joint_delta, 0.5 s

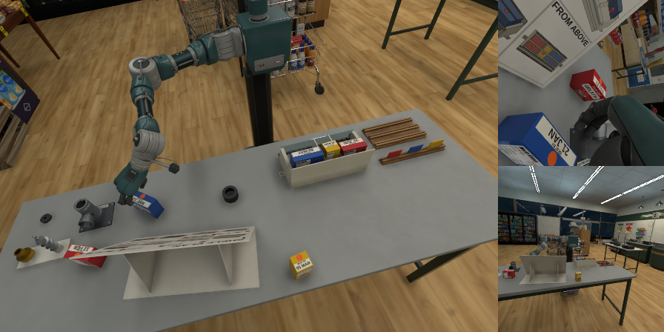R joints 102 68 -112 75 51 -73 44, 556 -595 939, -29 -37 -88, 79 -62 0, 50, tips 15 15 124, 24 80 125, 6 79 125, -10 40 66, -21 39 59. Torso joints 646. Base. Camera 1091 -235 1603, -63 5 -78, 22 97 -11

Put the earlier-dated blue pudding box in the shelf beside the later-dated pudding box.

R482498499499494513516513t500492500i500507500m500508500l500500500 B500500500
